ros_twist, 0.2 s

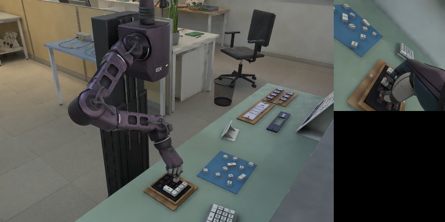R 328 -243 814, -11 2 -99, 98 -16 -11, 14, tips 13 21 105, 12 58 106, 5 37 62, -8 34 55, -18 33 50. Base. Camera 735 -940 1502, -47 75 -47, 85 53 1

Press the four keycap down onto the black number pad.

twist: {linear: {x: 0.000, y: 0.000, z: 0.000}, angular: {x: 0.00, y: 0.00, z: 0.00}}
gripper: {position: 0.014}
thumb: {thumb_x: 0.000, thumb_y: 0.000, thumb_z: 0.000}
index: {index_x: 0.000, index_y: 0.000, index_z: 0.000}
middle: {middle_x: 0.000, middle_y: 0.000, middle_z: 0.000}
ring: {ring_x: 0.000, ring_y: 0.000, ring_z: 0.000}
little: {little_x: 0.000, little_y: 0.000, little_z: 0.000}
cmd_vel: {linear: {x: 0.000, y: 0.000}, angular: {z: 0.00}}
